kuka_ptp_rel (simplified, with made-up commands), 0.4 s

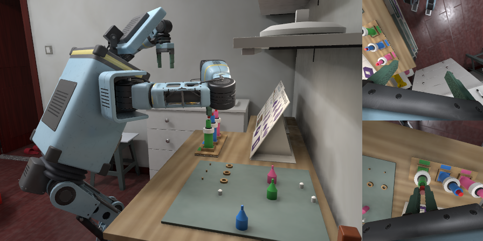R joints 120 51 -75 112 95 -103 90, 475 -242 195, 0 0 -100, 47 88 0, 12. L joints 146 24 -76 84 113 -115 68, 484 119 403, 0 0 -100, 0 100 0, 110. Torso joints 355. Base. Camera -384 -1179 476, 58 78 -24, 80 -60 -3

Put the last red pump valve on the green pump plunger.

R: PTP_REL {A1 -0.63, A2 0.21, A3 -0.19, A4 0.66, A5 -0.49, A6 0.53, A7 0.33}
R: GRIP(0.0)
